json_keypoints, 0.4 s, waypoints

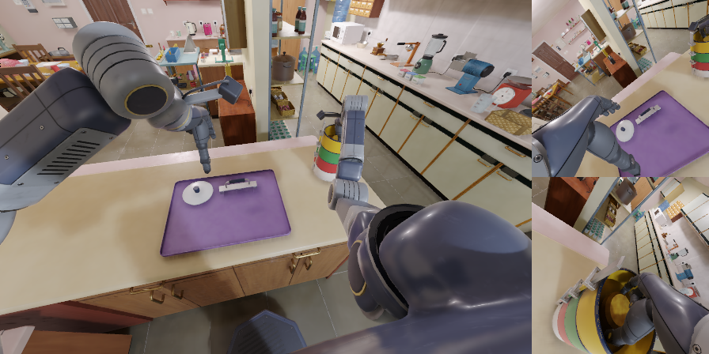R 562 -625 210, -10 -14 -99, 81 -58 0, 49, tips 15 1 124, 15 86 125, 6 45 65, -10 41 59, -22 41 53. L 465 -63 417, 3 -7 -100, -95 32 -5, 96, tips 15 12 123, 21 -106 124, 4 -106 125, -13 -107 122, -28 -104 102. Base. Camera 107 -37 681, 61 -30 -73, -44 -90 0
{"right": {"points": [574.8, -608.9, 328.1, 534.4, -605.1, 210.0, 590.5, -645.6, 209.8], "thumb": [14.6, 1.2, 124.2], "index": [14.6, 86.1, 125.0], "middle": [6.2, 44.7, 65.0], "ring": [-10.2, 41.3, 58.8], "little": [-21.6, 40.9, 53.1]}, "left": {"points": [461.6, -55.1, 536.3, 410.5, -44.7, 413.6, 520.2, -81.9, 419.7], "thumb": [15.0, 12.0, 123.1], "index": [21.1, -105.6, 124.2], "middle": [4.0, -106.2, 125.3], "ring": [-12.6, -106.9, 121.5], "little": [-28.1, -104.4, 102.2]}, "base": [0.0, 0.0, 0.000]}

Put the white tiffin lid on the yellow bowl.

{"right": {"points": [574.7, -608.4, 353.8, 534.1, -605.7, 235.8, 590.3, -645.7, 235.7], "thumb": [14.6, 3.1, 124.2], "index": [14.6, 90.6, 125.0], "middle": [6.1, 44.1, 72.5], "ring": [-10.2, 41.3, 62.4], "little": [-20.8, 39.0, 58.3]}, "left": {"points": [461.6, -54.7, 536.3, 410.6, -44.3, 413.6, 520.3, -81.5, 419.7]}}
